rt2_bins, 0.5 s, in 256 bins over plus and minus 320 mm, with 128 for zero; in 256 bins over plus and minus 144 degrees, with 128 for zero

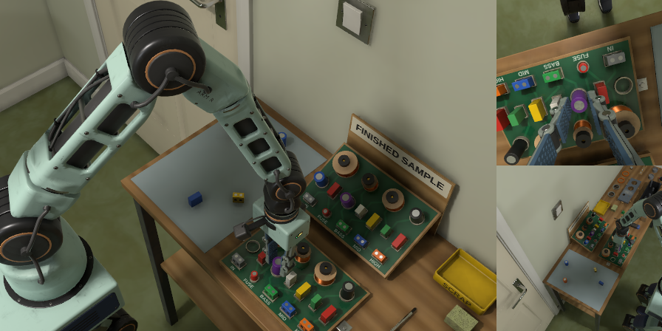R 403 -181 55, 0 0 -100, 1 100 0, 30. Base. Camera -57 -614 1131, 42 48 -77, 74 -67 -1

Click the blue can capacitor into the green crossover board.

0 133 133 144 128 128 128 182 128 128 128
